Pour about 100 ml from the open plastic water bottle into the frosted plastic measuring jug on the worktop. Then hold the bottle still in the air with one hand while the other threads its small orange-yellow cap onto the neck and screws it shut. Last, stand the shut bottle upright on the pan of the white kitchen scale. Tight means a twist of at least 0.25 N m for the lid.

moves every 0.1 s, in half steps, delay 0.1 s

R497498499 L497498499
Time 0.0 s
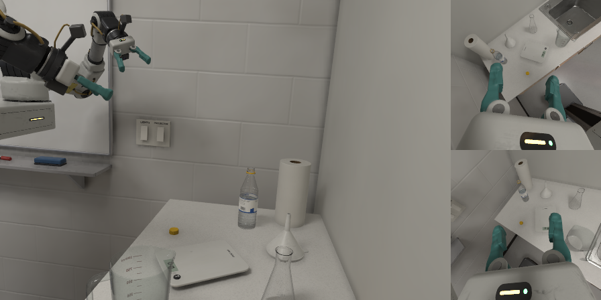C512 R440511425571547553557505418072e350430408 L438493498562566457425534444072e366511563

R497502499 L497500499
R497508499e500510500 L497508499e500510500
R497518497e498520501 L497518497e500520500
R497528497e498532501 L497528497e502530499
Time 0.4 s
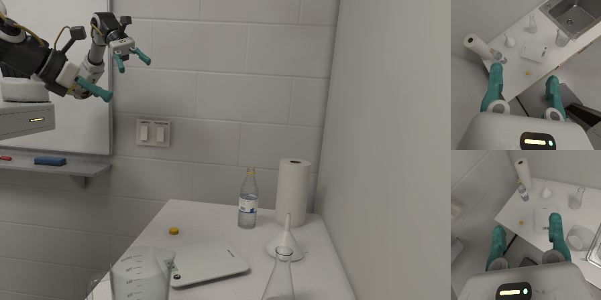C512 R440513425571547553557505418072e350431408 L438494498562566457425534444072e366512563

R497536499e500538500 L497534497e500536500
R497544499e504542499 L499544498e498544501
R499552498e510544498 L499552498e496550499
R499550498e508544497 L497550499e497550499
